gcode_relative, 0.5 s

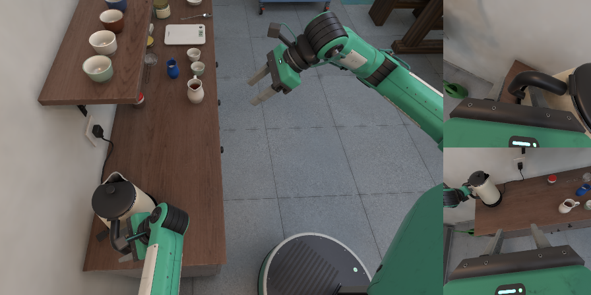R 629 -51 392, 44 46 -77, 72 -70 0, 60. L 655 452 146, 41 61 -67, 87 -48 10, 53. Camera 390 357 885, 32 -39 -86, -74 -67 2

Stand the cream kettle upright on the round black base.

T1 G91 G1 X0.1 Y0.5 Z0.0
T2 G91 G1 X-33.9 Y-51.5 Z64.6
